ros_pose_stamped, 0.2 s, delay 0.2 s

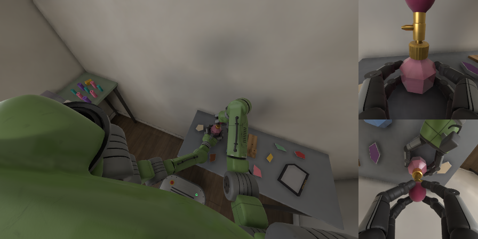R 558 -59 163, 29 10 -95, -33 95 0, 10, tips 21 -12 144, 18 14 145, -18 15 145, -18 -18 146. L 558 -61 30, 95 -20 -22, -21 -98 0, 60, tips 19 39 146, 18 -38 146, -18 -39 146, -18 37 146. Base. Camera 95 27 817, 48 21 -85, 40 -92 0
right_pose: {position: {x: 0.5578, y: -0.0592, z: 0.1633}, orientation: {x: -0.164, y: 0.974, z: 0.026, w: 0.153}}
right_gripper: {position: 0.0100}
right_thumb: {thumb_x: 0.0207, thumb_y: -0.0122, thumb_z: 0.1437}
right_index: {index_x: 0.0184, index_y: 0.0138, index_z: 0.1449}
right_middle: {middle_x: -0.0184, middle_y: 0.0146, middle_z: 0.1450}
right_ring: {ring_x: -0.0184, ring_y: -0.0182, ring_z: 0.1459}
left_pose: {position: {x: 0.5583, y: -0.0606, z: 0.0305}, orientation: {x: 0.778, y: -0.080, z: 0.620, w: 0.065}}
left_gripper: {position: 0.0604}
left_thumb: {thumb_x: 0.0188, thumb_y: 0.0387, thumb_z: 0.1458}
left_index: {index_x: 0.0184, index_y: -0.0377, index_z: 0.1463}
left_middle: {middle_x: -0.0184, middle_y: -0.0390, middle_z: 0.1464}
left_ring: {ring_x: -0.0184, ring_y: 0.0374, ring_z: 0.1463}
base: {forward: 0.0000, left: 0.0000, turn_left: 0.000}

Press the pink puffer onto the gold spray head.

right_pose: {position: {x: 0.5566, y: -0.0591, z: 0.1661}, orientation: {x: -0.164, y: 0.974, z: 0.027, w: 0.154}}
right_gripper: {position: 0.0166}
right_thumb: {thumb_x: 0.0186, thumb_y: -0.0174, thumb_z: 0.1457}
right_index: {index_x: 0.0184, index_y: 0.0148, index_z: 0.1448}
right_middle: {middle_x: -0.0184, middle_y: 0.0159, middle_z: 0.1450}
right_ring: {ring_x: -0.0184, ring_y: -0.0167, ring_z: 0.1450}
left_pose: {position: {x: 0.5583, y: -0.0606, z: 0.0310}, orientation: {x: 0.777, y: -0.081, z: 0.621, w: 0.065}}
left_gripper: {position: 0.0460}
left_thumb: {thumb_x: 0.0184, thumb_y: 0.0063, thumb_z: 0.1365}
left_index: {index_x: 0.0174, index_y: 0.0083, index_z: 0.1282}
left_middle: {middle_x: -0.0194, middle_y: 0.0077, middle_z: 0.1294}
left_ring: {ring_x: -0.0194, ring_y: -0.0078, ring_z: 0.1303}
base: {forward: 0.0000, left: 0.0001, turn_left: 0.000}
